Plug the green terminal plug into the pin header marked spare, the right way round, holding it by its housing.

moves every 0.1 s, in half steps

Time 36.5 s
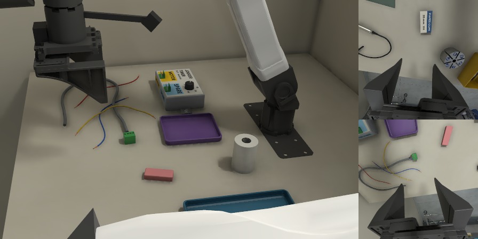C533 R468586405500600500522500402075 L501589260499600500523501403075

R500500500500500500467
R504504501500512500500
R511510504500530500500
R518516506500550500500
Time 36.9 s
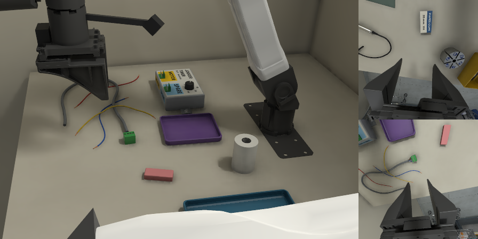C533 R469588405500600500510500401042 L501589260499600500523501403075

R521522510498566500500
R523528509498574500500
R523534509498582500500
R520538508500584500500
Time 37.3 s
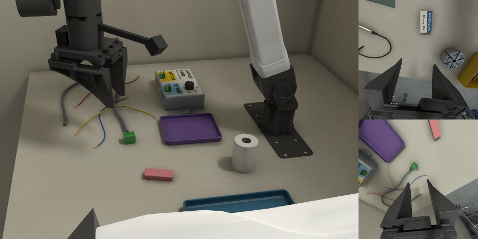C533 R473593407500600499461499408042 L501589260499600500523501403075

R516542507498586500500
R513542505498584500500
R513540503498580500500
R511534504500574500500
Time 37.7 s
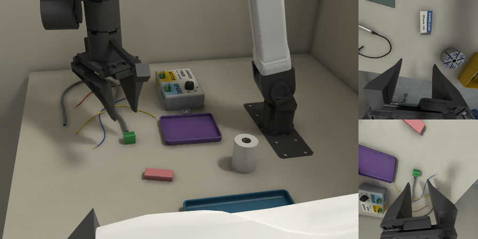C533 R476601408500600499421500439042 L501589260499600500523501403075

R509530502500566502500
R504524501498552502500
R502520502498538500500
R500512502500524500500
